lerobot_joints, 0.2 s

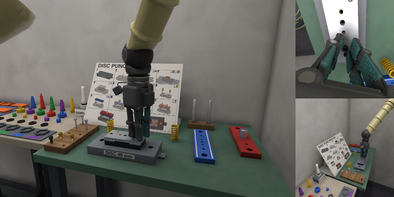R joints 160 36 1 130 -56 -42 -20, 541 -357 876, 0 0 -100, 82 -58 0, 19. Torso joints 521. Base. Camera 21 -428 1114, 97 8 -24, 8 -100 0
{"j1.pos": 159.8, "j2.pos": 35.6, "j3.pos": 0.8, "j4.pos": 129.8, "j5.pos": -56.2, "j6.pos": -41.7, "j7.pos": -19.7, "grip.pos": 17, "t1.pos": 521.4, "forward.pos": 0.0, "left.pos": 0.0, "turn_left.pos": 0.0}

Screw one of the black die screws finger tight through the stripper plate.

{"j1.pos": 159.3, "j2.pos": 41.5, "j3.pos": 4.4, "j4.pos": 129.8, "j5.pos": -62.1, "j6.pos": -47.1, "j7.pos": -42.5, "grip.pos": 17, "t1.pos": 521.4, "forward.pos": 0.0, "left.pos": 0.0, "turn_left.pos": 0.0}
